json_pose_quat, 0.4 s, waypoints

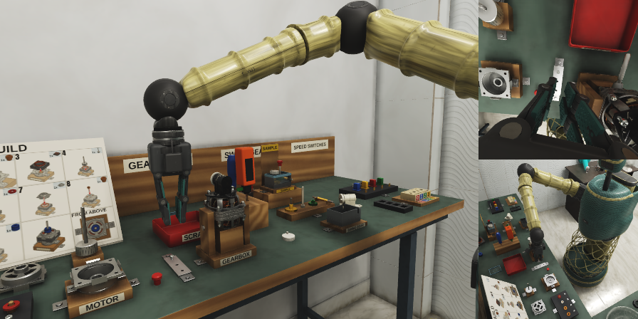R 702 47 119, 0 0 -100, -37 -93 0, 18. Base. Camera 156 366 315, 72 -68 -14, -69 -72 -3
{"arm": {"position": [0.702, 0.047, 0.119], "rotation": [0.002, -0.982, 0.188, 0.000], "gripper": 0.018}, "base": [0.000, 0.000, 0.000]}

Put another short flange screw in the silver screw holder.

{"arm": {"position": [0.695, 0.035, 0.186], "rotation": [0.000, -0.885, 0.466, 0.000]}}
